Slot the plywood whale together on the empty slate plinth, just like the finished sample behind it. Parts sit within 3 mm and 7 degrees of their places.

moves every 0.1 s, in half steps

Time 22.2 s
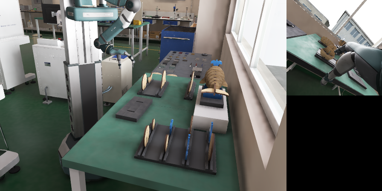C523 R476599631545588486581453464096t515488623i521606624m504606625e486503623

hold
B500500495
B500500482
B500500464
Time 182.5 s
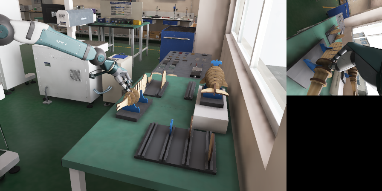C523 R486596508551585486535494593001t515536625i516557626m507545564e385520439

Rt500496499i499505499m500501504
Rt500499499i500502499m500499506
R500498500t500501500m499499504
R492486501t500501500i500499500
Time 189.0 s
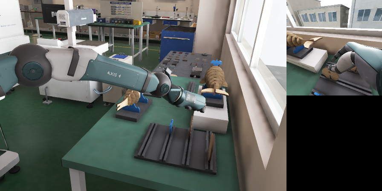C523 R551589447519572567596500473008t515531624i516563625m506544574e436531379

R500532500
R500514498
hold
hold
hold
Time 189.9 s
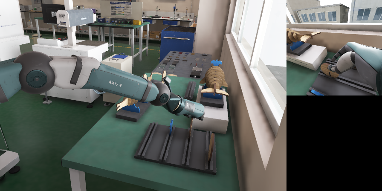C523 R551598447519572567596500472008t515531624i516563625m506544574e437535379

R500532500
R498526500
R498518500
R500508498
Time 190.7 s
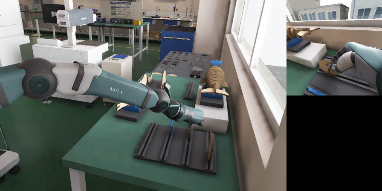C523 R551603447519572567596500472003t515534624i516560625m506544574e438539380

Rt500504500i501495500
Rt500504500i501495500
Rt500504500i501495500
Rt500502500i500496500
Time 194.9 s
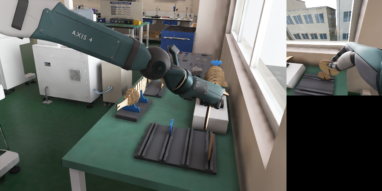C523 R550562395534572561587500451000t515538625i516555626m506544566e424501357

B500500426
B500500430
B500500438
B500500449
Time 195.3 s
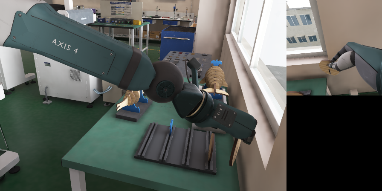C523 R554562357545572553576500435000t515538625i516555626m506544566e423501344

B500500464
R500500502 B500500480
B499500493
R500500504 B495500498
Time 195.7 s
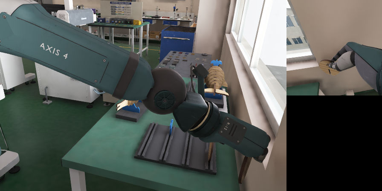C523 R554562347548572551573500431000t515538625i516555626m506544566e422501339

B488500498
B481500496
B475500493
B469500491
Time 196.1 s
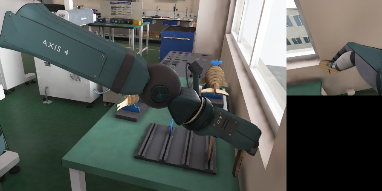C523 R553562353549572550572500430000t515538625i516555626m506544566e421501345

B463500489
B457501487
B451501485
B446501485
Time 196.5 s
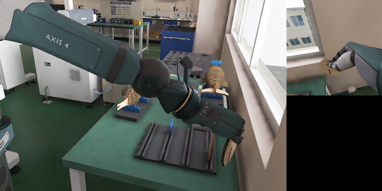C523 R550562363550571548569500428000t515538625i516555626m506544566e417501359

B442501485
B438501483
B434501481
B430501480
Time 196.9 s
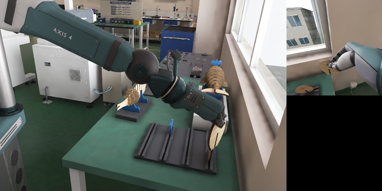C523 R546562379553572546565500424000t515538625i516555626m506544566e414501381

R498498500 B428501479
B426502478
B424502477
R500500498 B423502478
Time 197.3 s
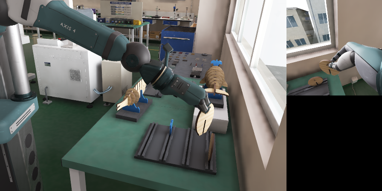C523 R542562396556572542560500420000t515538625i516555626m506544566e411501407

B422501479
B422502478
B423502477
B424502478
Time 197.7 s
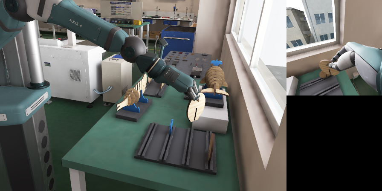C523 R540562415558572538555500416000t515538625i516555626m506544566e410501435

Rt502507498m500501499 B426501480
B428501480
B431501480
B434501480
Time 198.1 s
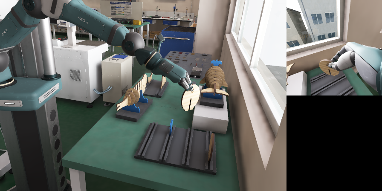C523 R540562432560572535550500414000t515538625i516555626m506545565e411501462

B438501482
R500500502 B442501483
B447501484
B452501486
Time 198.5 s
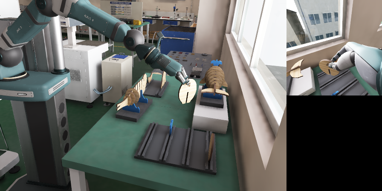C523 R540562448562572532545500411000t515538625i516555626m506545565e412501483

B457501488
B463501490
B469501492
B475500494
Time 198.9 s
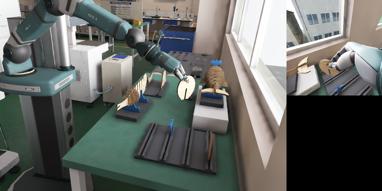C523 R540562457563572530543500410000t515538625i516555626m506545565e414501496

B482500496
B489500497
B495500497
B496500497
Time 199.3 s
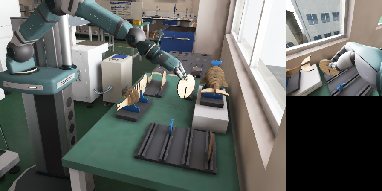C523 R540562460563572530542500409000t515538625i516555626m506545565e415501501

B492500496
B486500495
B479500494
B473500493
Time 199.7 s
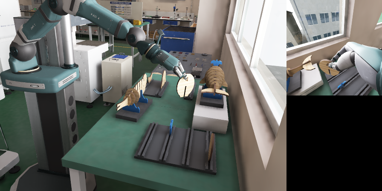C523 R541562464564572529541500409000t515538625i516555626m506545565e415501506

B467501491
B461501490
B455501489
B450501489
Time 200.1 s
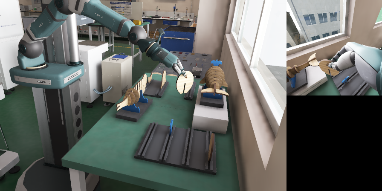C523 R541562472564571527538500408000t515538625i516555626m506545565e417501519

B446501486
B441501485
B437501483
B433501482
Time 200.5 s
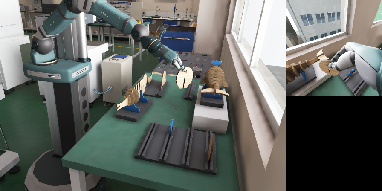C523 R544562489566572524533500406000t515538625i516555626m506545565e422501540

B431501481
B428501480
R498500498 B426501479
B424502479
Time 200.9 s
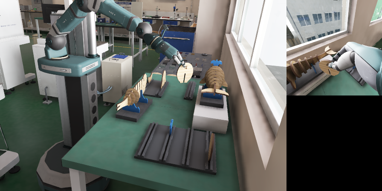C523 R548562508567572520528500404000t515538625i516555626m506545565e429501564

B422502478
B422502479
B423501480
B423501479
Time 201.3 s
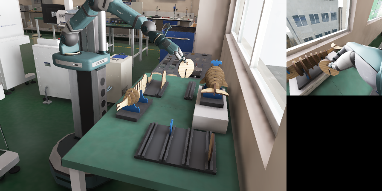C523 R553562527568572516522500402000t515538625i516555626m506545565e438501591

R500498500 B424502479
B425502478
B428501481
B431501482
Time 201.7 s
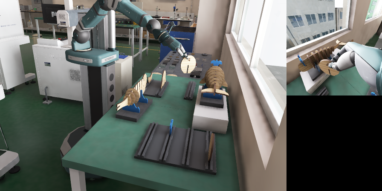C523 R559562545569572511516500401000t515538625i516555626m506545565e448501616

R500500500 B434501481
B438501482
B442501484
R500500500 B446501485
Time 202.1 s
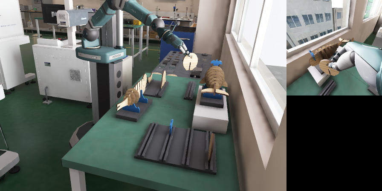C523 R564562558569572508512500401000t515538625i516555626m506545565e457501637

B451501487
B457501489
B462501490
B468501492
